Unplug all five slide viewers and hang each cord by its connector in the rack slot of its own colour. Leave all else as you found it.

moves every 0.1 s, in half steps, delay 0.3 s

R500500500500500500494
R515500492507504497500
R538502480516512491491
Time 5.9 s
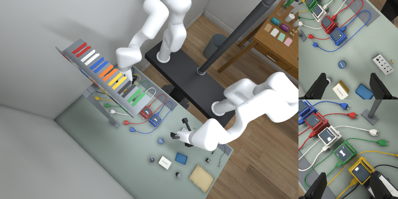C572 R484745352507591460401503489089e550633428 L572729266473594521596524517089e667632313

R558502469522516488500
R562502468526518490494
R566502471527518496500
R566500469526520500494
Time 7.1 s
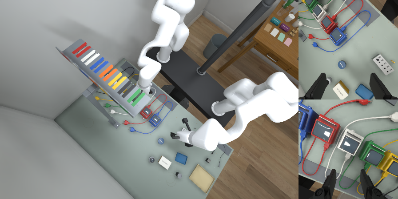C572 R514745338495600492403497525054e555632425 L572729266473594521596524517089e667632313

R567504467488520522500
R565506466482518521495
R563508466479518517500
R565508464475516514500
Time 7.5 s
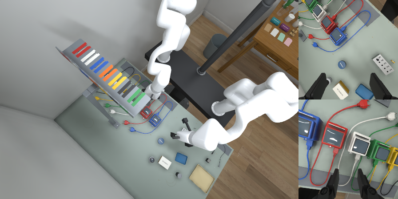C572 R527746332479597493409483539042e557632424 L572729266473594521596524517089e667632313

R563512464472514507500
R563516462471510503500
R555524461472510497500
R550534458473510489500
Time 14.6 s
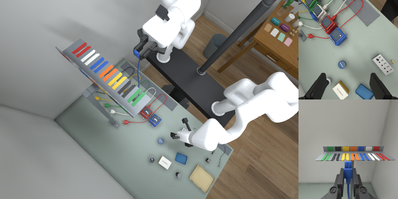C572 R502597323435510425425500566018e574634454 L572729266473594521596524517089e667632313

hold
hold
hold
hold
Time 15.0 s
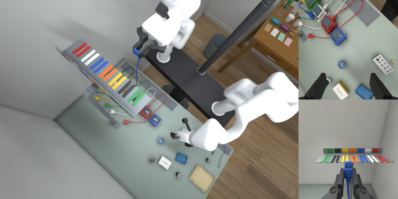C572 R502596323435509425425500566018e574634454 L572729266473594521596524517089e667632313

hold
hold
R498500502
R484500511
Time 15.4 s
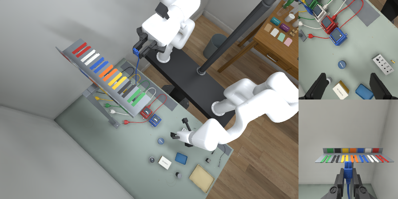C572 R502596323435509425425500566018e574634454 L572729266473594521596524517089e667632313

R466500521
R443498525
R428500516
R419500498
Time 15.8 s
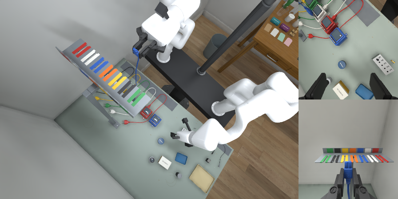C572 R501596323435509425425500566018e574634454 L572729266473594521596524517089e667632313

R424500479
R447500467
R459500467
R467498470
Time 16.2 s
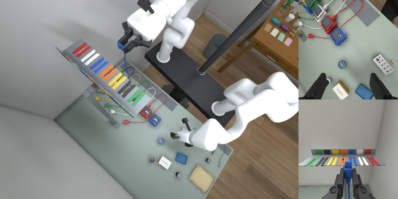C572 R487596327434509425425500566018e569633453 L572729266473594521596524517089e667632313

R467500466
R464504459
R465502457
R466504460
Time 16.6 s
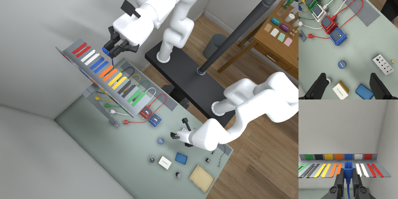C572 R478596320435509425425500566018e563631445 L572729266473594521596524517089e667632313

R472506465
R478508474
R485508483500500500510
hold
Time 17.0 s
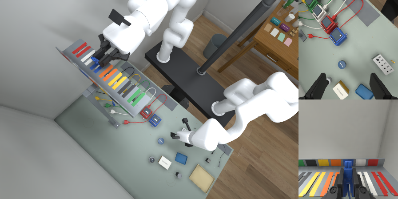C572 R471597312435509425425500566018e558631436 L572729266473594521596524517089e667632313

R495508493
hold
R497508495
hold
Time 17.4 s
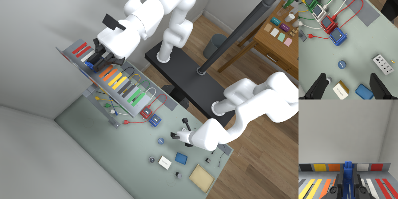C572 R468597309435509425425500566018e556631432 L572729266473594521596524517089e667632313

hold
hold
hold
hold
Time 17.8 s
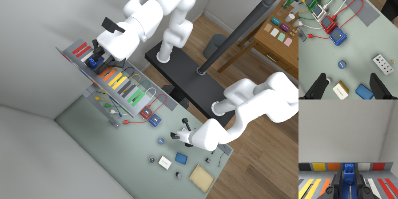C572 R468598308435509425425500566028e556631431 L572729266473594521596524517089e667632313

hold
hold
hold
hold
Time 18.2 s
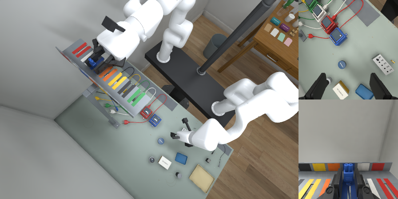C572 R468598308435509425425500566028e556631431 L572729266473594521596524517089e667632313

hold
R513498516
R529496533
R546492552
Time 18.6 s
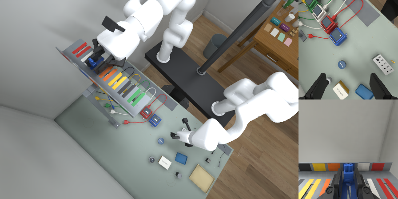C572 R468598308435509425425500566028e556631431 L572729266473594521596524517089e667632313

R553498560
R556510564e536504577
R557516569502500498508
R554548550507500493500
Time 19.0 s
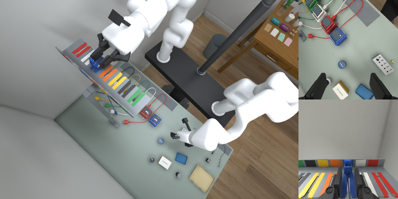C572 R473596314435508425425500566028e560631438 L572729266473594521596524517089e667632313

R548580530515502486500
R541602511519502481500
R538608504520504477500
R541616499522504477500
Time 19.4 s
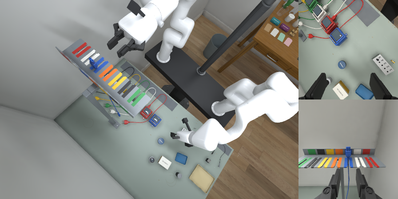C572 R484601327435510425425500566036e568633453 L572729266473594521596524517089e667632313

R539618495522504477500
R535614496522504479500
R538614494524504480500
R540616493523504482500
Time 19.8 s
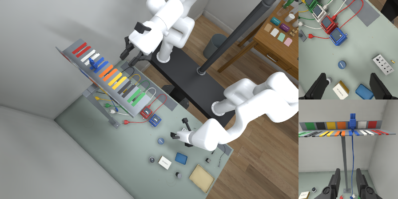C572 R492622328436529429426502567036e572635459 L572729266473594521596524517089e667632313

R538612494521504483500
R538614494521504485500e493496493
R540616493523504486500
R539614495522506488500
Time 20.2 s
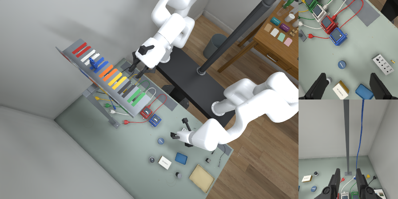C572 R500645327439548436428501570036e573635460 L572729266473594521596524517089e667632313

R537612496520506489500
R539614495520504491500
R537612496518504491500
R539610497517504493500
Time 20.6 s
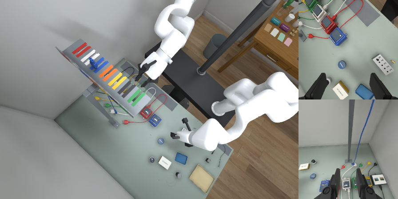C572 R507668326443562446431498572036e573634458 L572729266473594521596524517089e667632313

R539614498515502494500
R537612498513500496500
R539612498513500496500
R539614497511498496500
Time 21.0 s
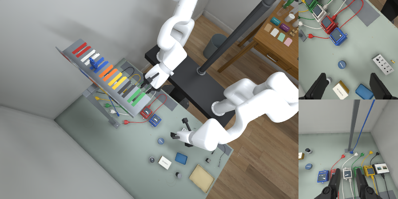C572 R515690325445571457432493573036e572633452 L572729266473594521596524517089e667632313

R536614500509496493500
R534610502507494493500
R536614502508494491500
R534616502506492487500
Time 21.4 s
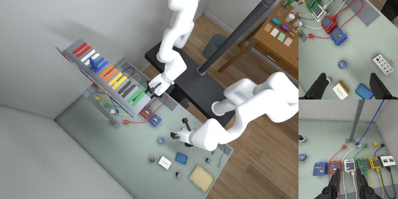C572 R523713325447577463432488572036e570631443 L572729266473594521596524517089e667632313

R528610503503494482500
R526606504503494480500
R521594506501496480500
R511578504499496482500
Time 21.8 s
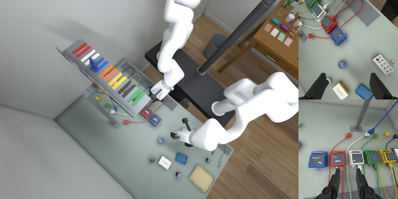C572 R530736325453581465429489569036e564631431 L572729266473594521596524517089e667632313

R510560504498496486500
R504538501
R502520500
R502508500
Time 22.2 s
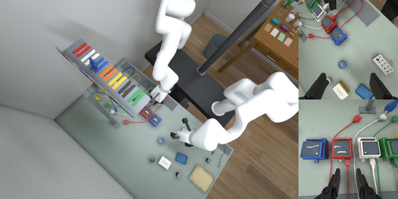C572 R534755326466587465426497567036e555634419 L572729266473594521596524517089e667632313

hold
hold
hold
R488524488500498500500
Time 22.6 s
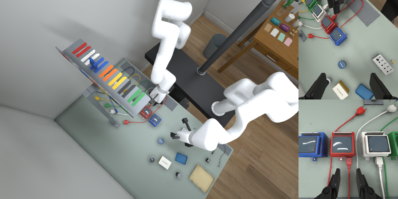C572 R535761326469588464425500566036e552635415 L572729266473594521596524517089e667632313

R479548478
R475558478
R487542482
R492526488
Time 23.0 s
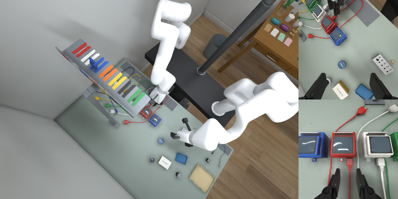C572 R534763325469588464424500565036e551636413 L572729266473594521596524517089e667632313

R494516497
R498504498
hold
hold
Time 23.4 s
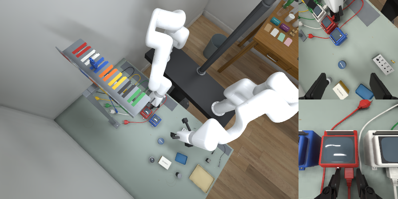C572 R531772322469588464424500565036e544641404 L572729266473594521596524517089e667632313

R500498500500500500464
hold
hold
hold
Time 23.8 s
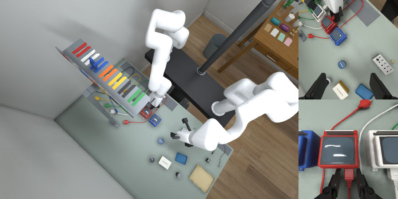C572 R531772322469588464424500565036e544642404 L572729266473594521596524517089e667632313

hold
hold
hold
R506500503
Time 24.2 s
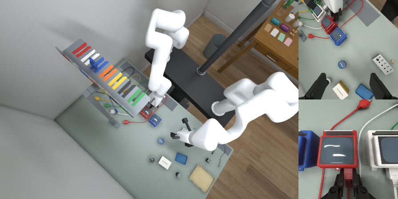C572 R530772322469588464424500565018e544642404 L572729266473594521596524517089e667632313

R512500510
R521500520
R531498532
R538490539
R536478537502500500500
R506450511500504510500
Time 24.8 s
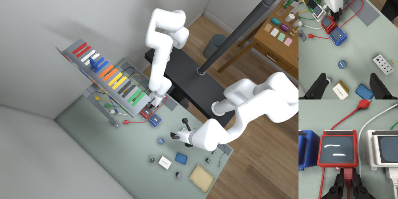C572 R531772322469588464425500566018e544642404 L572729266473594521596524517089e667632313

R497432508505506517500
R492406499504506523500
R484394497504508523500
R476386498503508519500
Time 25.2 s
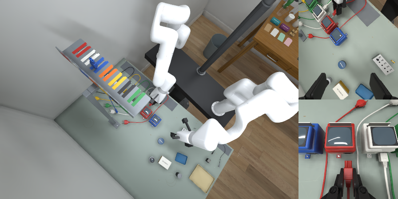C572 R536765328465587465425497566018e549637410 L572729266473594521596524517089e667632313

R474386496502508514500
R468388495502508513500
R465388494503508509500
R460390495501508504500
